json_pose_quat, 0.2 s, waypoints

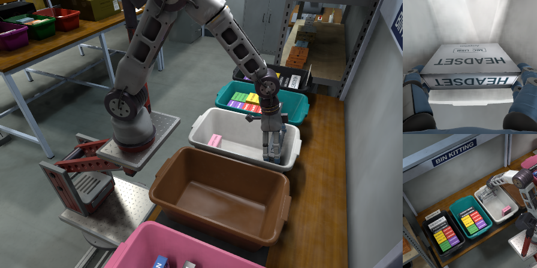R 814 109 119, 29 1 -96, -3 100 0, 126, tips 18 -85 139, 18 89 136, -18 87 138, -18 -85 139. Base. Camera 836 -613 731, -31 70 -64, 92 40 0
{"arm": {"position": [0.814, 0.109, 0.119], "rotation": [0.148, -0.015, 0.989, 0.004], "gripper": 0.126, "thumb": [0.018, -0.085, 0.139], "index": [0.018, 0.089, 0.136], "middle": [-0.018, 0.087, 0.138], "ring": [-0.018, -0.085, 0.139]}, "base": [0.000, 0.000, 0.000]}

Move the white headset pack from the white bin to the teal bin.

{"arm": {"position": [0.814, 0.109, 0.219], "rotation": [0.149, -0.015, 0.989, 0.004], "thumb": [0.018, -0.080, 0.142], "index": [0.018, 0.080, 0.141], "middle": [-0.018, 0.073, 0.144], "ring": [-0.018, -0.074, 0.144]}}
